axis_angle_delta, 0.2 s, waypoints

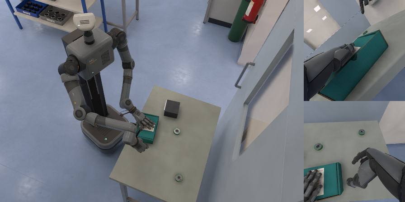R 671 -146 164, -38 47 -80, 89 -4 -45, 31, tips 17 13 123, 26 79 125, 6 44 75, -13 41 67. L 528 15 19, 37 5 -93, -92 -11 -37, 28, tips 58 -103 74, 33 -143 96, 6 -153 100, -22 -144 98. Base. Camera 1119 -667 1712, -34 44 -83, 75 66 5

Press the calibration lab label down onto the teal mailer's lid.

right position: 0.0 0.0 0.0; gripper: 3.1; thumb: 0.0 0.0 0.0; index: 0.0 0.0 0.0; middle: 0.0 0.1 0.0; ring: 0.0 0.0 0.0
left position: -0.1 0.0 -0.6; rotation: -0.37 0.92 -0.07 0.5; gripper: 2.8; thumb: 0.0 0.0 0.1; index: 0.0 0.1 0.1; middle: 0.0 0.1 0.1; ring: 0.0 -0.1 -0.1
base: 0.0 0.0 0.0
